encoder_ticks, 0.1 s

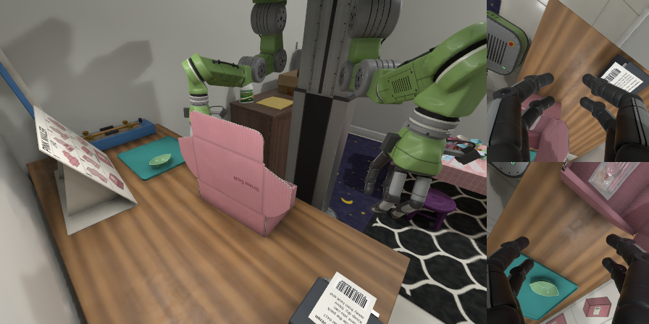R joints -10 -17 91 32 44 -125 10, 540 -119 913, 7 2 -100, 72 69 7, 102, tips 18 -59 146, 18 59 147, -18 58 147, -18 -59 147. L joints 35 1 87 25 67 -147 -121, 505 441 989, 7 -10 -99, 85 52 1, 37, tips 18 26 146, 18 -27 146, -18 -27 147, -18 26 146. Torso joints 710. Base. Camera 929 478 1287, -60 -60 -54, -70 71 -1
1938,1851,3085,2411,2551,627,2163,102,18,-59,146,18,59,147,-18,58,147,-18,-59,147,2445,2061,3037,2334,2812,378,670,37,18,26,146,18,-27,146,-18,-27,147,-18,26,146,710,0,0,2048

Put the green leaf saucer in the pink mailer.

2007,1886,3051,2415,2567,603,2000,91,18,-52,146,18,55,147,-18,55,147,-18,-55,147,2444,2062,3036,2334,2811,378,670,37,18,26,146,18,-27,146,-18,-27,147,-18,26,146,710,0,0,2048
